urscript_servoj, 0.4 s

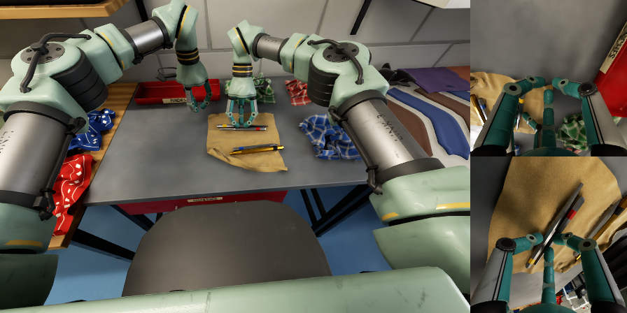R joints 98 5 -106 45 -103 123 0, 566 -66 803, -34 3 -94, -94 8 34, 19, tips 0 -19 146, 14 9 145, -15 9 145. L joints 99 10 -94 54 -119 114 48, 626 80 840, 0 0 -100, 75 66 0, 15, tips 0 16 146, 14 -7 147, -13 -8 147. Torso joints 178. Base. Head -5 51. Camera 102 -6 1207, 62 -5 -79, -8 -100 0
servoj([1.7095, 0.0887, -1.8557, 0.7815, -1.7944, 2.1539, 0.0008]) # right
rq_move(220) # right
set_thumb([0.000, -0.019, 0.146]) # right
set_index([0.014, 0.009, 0.145]) # right
set_middle([-0.015, 0.009, 0.145]) # right
servoj([1.7289, 0.1792, -1.6361, 0.9504, -2.0832, 1.9917, 0.8371]) # left
rq_move(229) # left
set_thumb([0.000, 0.016, 0.146]) # left
set_index([0.014, -0.007, 0.147]) # left
set_middle([-0.013, -0.008, 0.147]) # left
set_torso([0.178])
set_base([0.000, 0.000, 0.0000])
set_head([-0.0817, 0.8969])

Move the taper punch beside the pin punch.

servoj([1.7179, 0.0862, -1.8604, 0.7762, -1.7932, 2.1646, -0.0104]) # right
rq_move(196) # right
set_thumb([0.000, -0.024, 0.146]) # right
set_index([0.023, 0.012, 0.147]) # right
set_middle([-0.021, 0.011, 0.146]) # right
rq_move(228) # left
set_thumb([0.000, 0.016, 0.147]) # left
set_index([0.013, -0.008, 0.147]) # left
set_middle([-0.014, -0.008, 0.147]) # left
